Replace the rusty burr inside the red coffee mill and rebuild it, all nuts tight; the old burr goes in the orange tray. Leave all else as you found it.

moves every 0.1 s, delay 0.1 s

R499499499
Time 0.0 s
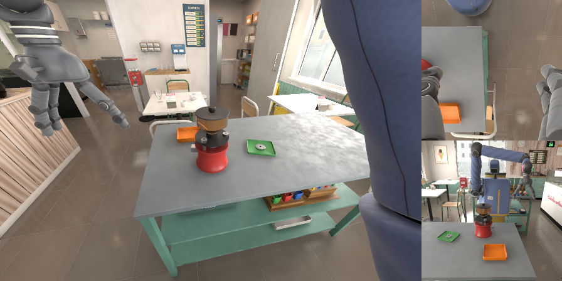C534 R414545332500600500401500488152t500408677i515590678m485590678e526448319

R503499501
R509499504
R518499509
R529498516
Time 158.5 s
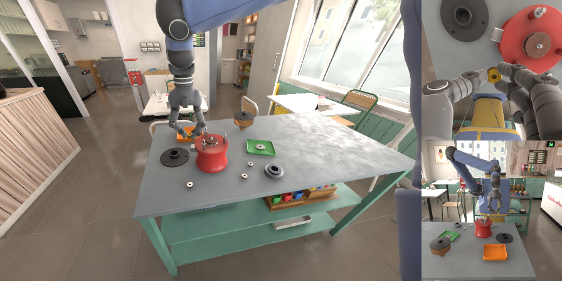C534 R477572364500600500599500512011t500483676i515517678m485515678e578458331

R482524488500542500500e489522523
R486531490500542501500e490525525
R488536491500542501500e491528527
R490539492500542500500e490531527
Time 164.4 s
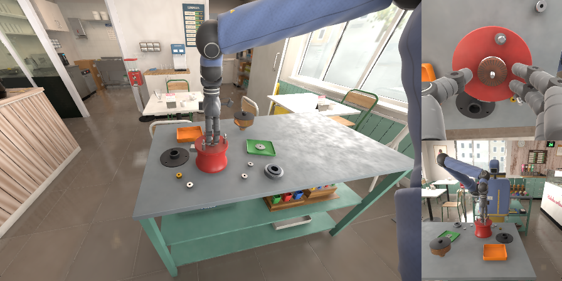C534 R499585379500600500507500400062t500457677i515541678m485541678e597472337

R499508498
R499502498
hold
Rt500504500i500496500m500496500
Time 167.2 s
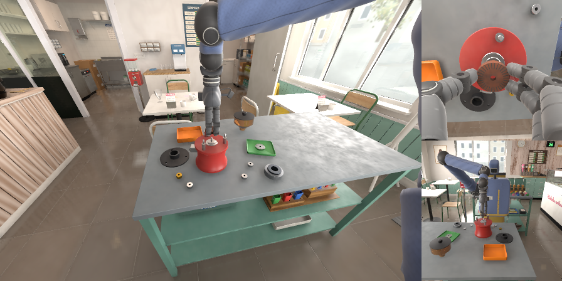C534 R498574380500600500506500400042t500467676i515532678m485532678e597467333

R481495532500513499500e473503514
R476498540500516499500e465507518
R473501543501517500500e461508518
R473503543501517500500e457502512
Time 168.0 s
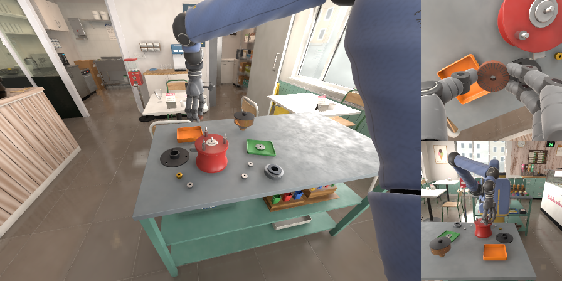C534 R480576413500600499462499407042t500467676i515532678m485532678e566471345

R480534532501517500500e472533524
R481534530502517500500
R482534528502516500500
R483532525501516500500
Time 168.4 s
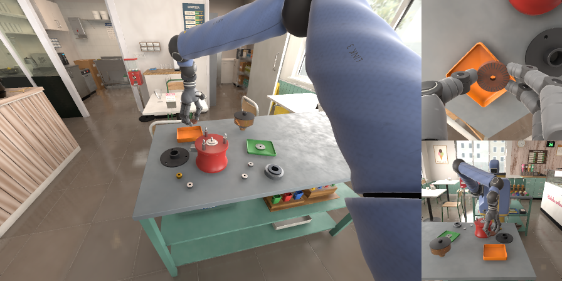C534 R472590428500600499439499420042t500467676i515532678m485532678e553484354

R488529519501514500500
R492524512502512500500m500473491
R496515505502507500500
R498509500501502500500
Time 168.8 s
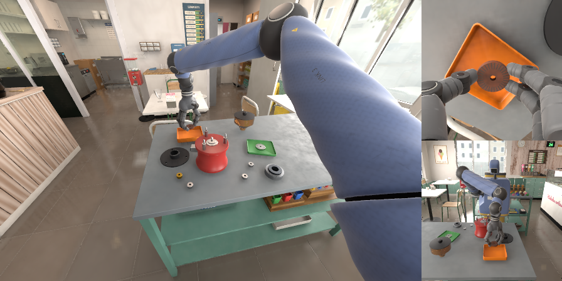C535 R467604437500600499424500435042t500467676i515532678m485532678e545496361

hold
hold
hold
R498505503t500531489i500476493m500475492
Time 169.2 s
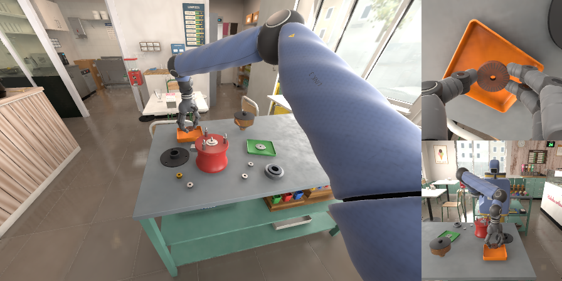C534 R466606438500600500422500437042t500467676i515532678m485532678e545498362

R497512507t500526491i500480494m500479493
R497519505t500523493i500483496m500482495e492515506
R498520502t500520494i500484496m500483495e496515506
R499516499t500519495i500486497m500484496e499513505
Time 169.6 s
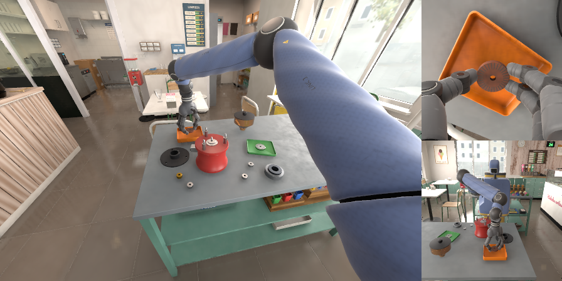C534 R465612440500600500423500437043t500467676i515532678m485532678e543502363

R500510498t500514496i500489497m500489497e499510504
Rt500505499i500496499m500496499e499506502
Rt500500499i500501500m500501500
Rt500498500i500502500m500502500
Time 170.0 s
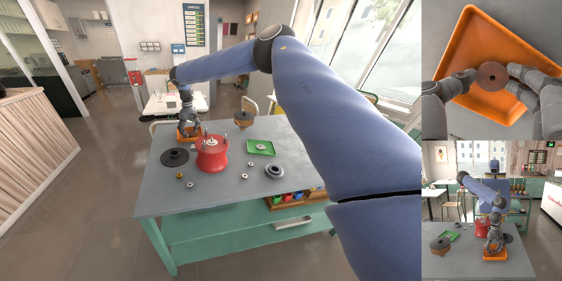C534 R465617440500600500423500437044t500466676i515532678m485532678e544505365

Rt500498499i500504500m500504500
R499500499t500498499i500505500m500505500
Rt500498500
Ri500505501m500505501
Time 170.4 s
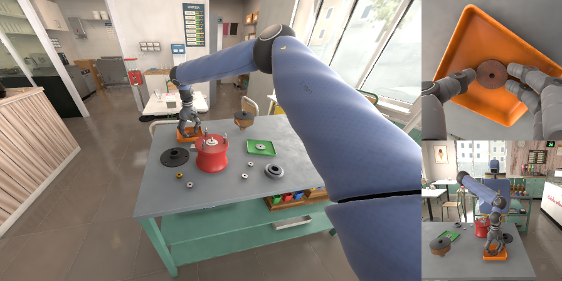C534 R465617440500600500422500437049t500463676i515534677m485534677e544505365

hold
Ri500504501m500504501
Ri500504501m500504501
Ri500504501m500504501
Ri500504501m500504501
hold
R499495498
R499489498
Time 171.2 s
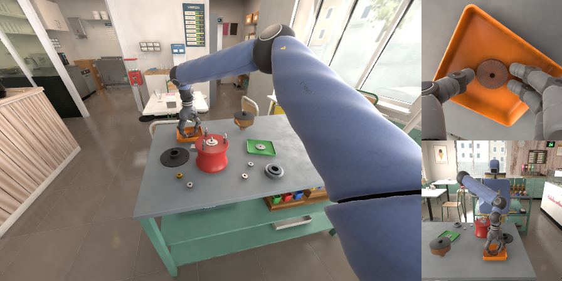C534 R465617440500600500423500437055t500461676i515538678m485538678e543505365

R499480499i500500499m500500499
R499474499500501500500i500498499m500498499
R499478498
R499486499m500499500
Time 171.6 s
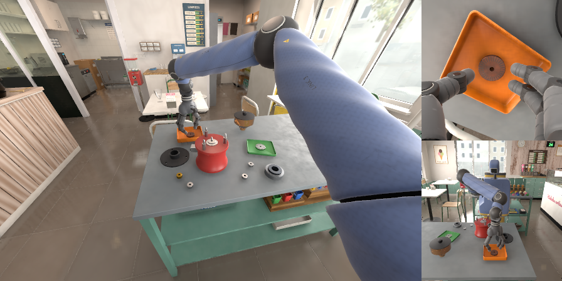C534 R465608440500600500422500437056t500461676i515539678m485539678e543501363

R499492499
R500497499
hold
Rt500499500
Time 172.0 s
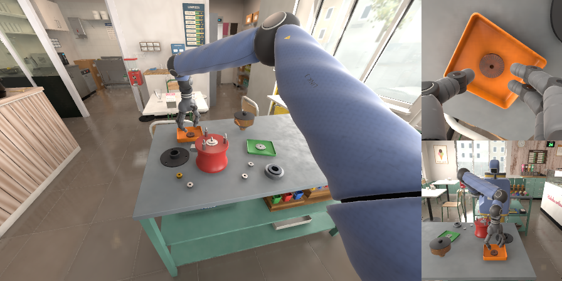C534 R465606440500600500422500437055t500461676i515539678m485539678e543499362

hold
Rt500492503i500507503m500507503
Rt500478505i500524504m500524504
Rt500458503i500535503m500535503
Rt500459499i500544498m500544498
Rt500469495
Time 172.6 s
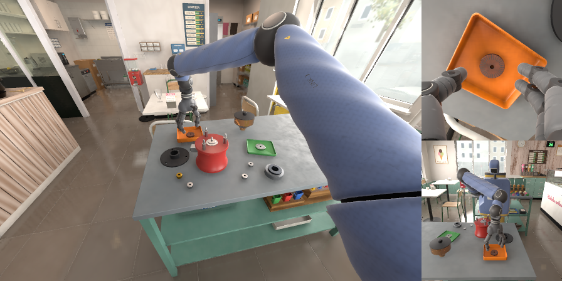C534 R465606440500600500422500437096t500440681i515558682m485558682e543499362

Rt500484496i500519496m500519496
hold
hold
R504493497t500503500i500497500m500497500
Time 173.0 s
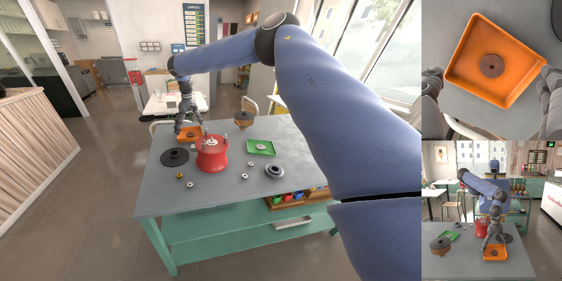C534 R465606440500600500422500437152t500409677i515590678m485590678e543499362

R510486495t500512500i500488500m500488500e507492497
R518476492500501500500e515485494
R525469490500502500500t500510499i500489499m500490499e522481492
R530463489500502500500t500507499i500490499m500490499
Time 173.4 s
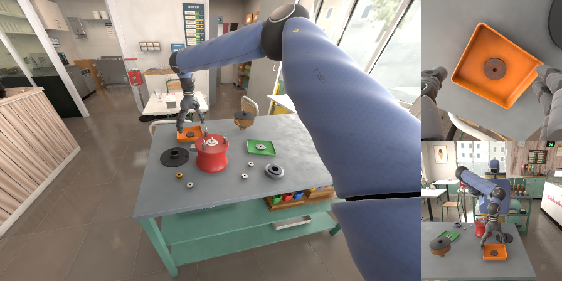C534 R470601438500600500422500438139t500418678i515580679m485580679e548494360

R532461488500502500500t500506500i500489500m500489500
R532461488500502500500t500506500i500488500m500488500e524478486
R533462488499503499500t500507500i500487500m500488500e519470479
R536465486499503499500t500507500i500488500m500488500e522471478
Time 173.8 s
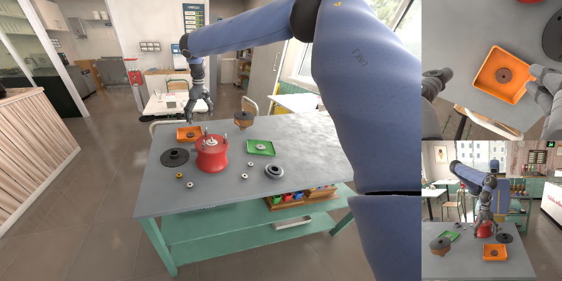C534 R482587434499600501420500440122t500425677i515570678m485570678e562483354

R539471484499502500500t500508499i500488500m500488500e530480483
R545482484499502500500t500508499i500488500m500488500e538489486
R547491484499503499500t500509499i500488497m500488498e540495487
R548495483500503499500t500509500i500488492m500488493e543498487
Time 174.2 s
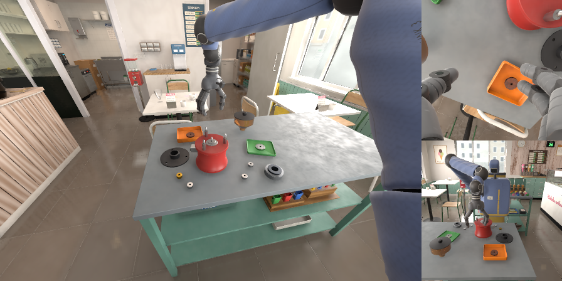C534 R499573428499600501418500443099t500434677i515555678m485556678e577473344

R547498482500502499500t500510500i500489488m500488488e543499486
R548500481499502500500t500510500i500494492m500494492e543501485
R548503482499503500500t500510498i500497495m500497494
R546509484t500512491
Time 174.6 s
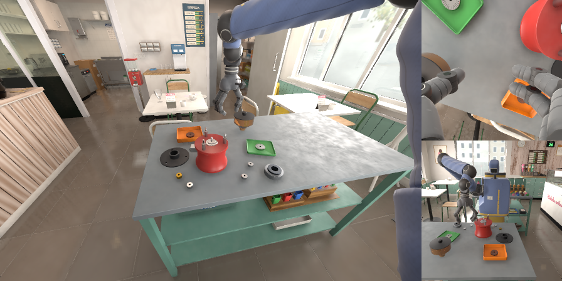C534 R524572419499600501415500447070t500447676i515539667m485539668e598471336

R543518484499502499500t500508494i500499499m500498498
R539526485500503499500t500504502i500497499m500496499e536515492
R535532486500503499500t500501498i500501500m500501500e533518494
R532536487500502500500t500503497i500499500m500499500e532524498
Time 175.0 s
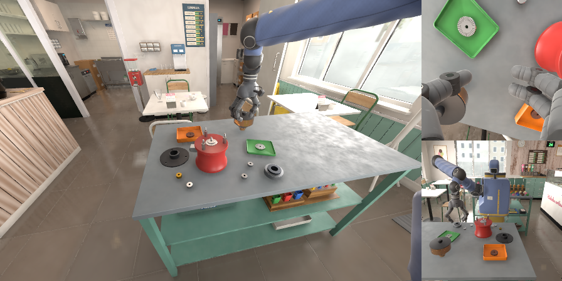C534 R541578414499600500414500450058t500458670i515538666m485538666e616476331

R530538488500502500500t500507494i500497499m500497499e533530500
R530539489500503500500t500501494i500501500m500501500
R528537489500503500500t500499496
R523532490500502499500
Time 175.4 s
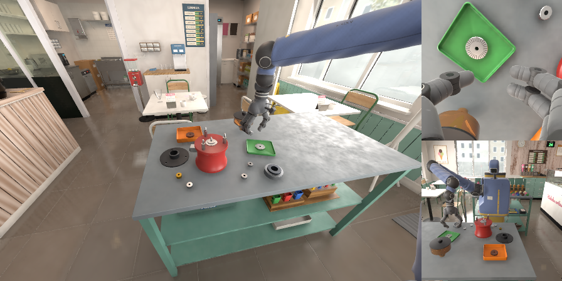C534 R558598408499600500411500454051t500462667i515536665m485536665e631487329

R518526492500502499500
R511518495
R506512496
Re502503500
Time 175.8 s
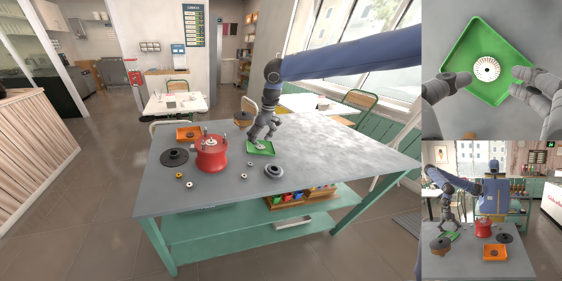C534 R566611405500600500410500456056t500460664i515538666m485538666e638495328

R500500499
R499498499
hold
hold
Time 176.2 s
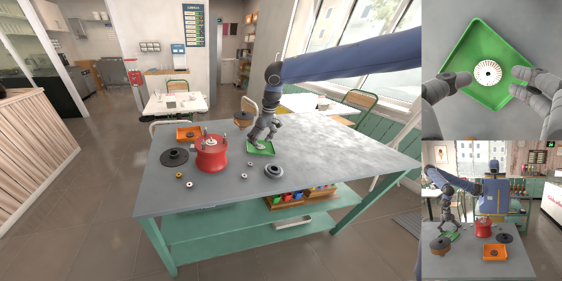C534 R567612405500600500410500456056t500460664i515538666m485538666e638495328

hold
R501502502
R503506505
R502510505
R501513503
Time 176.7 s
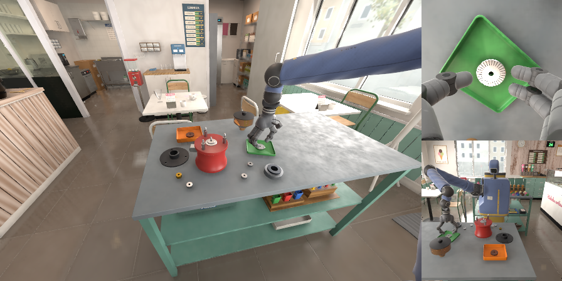C534 R568614406500600500410500456056t500460664i515538666m485538666e638496328

R500511500
R499506499
R499502499
hold
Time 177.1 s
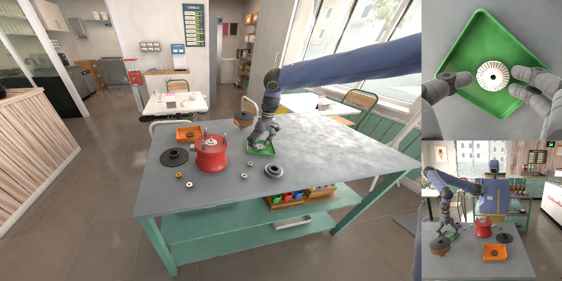C534 R568619407500600500410500456056t500460664i515538666m485538666e638499330

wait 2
R499499499
R499501499
R500503499e505512503
R500503499e507516504
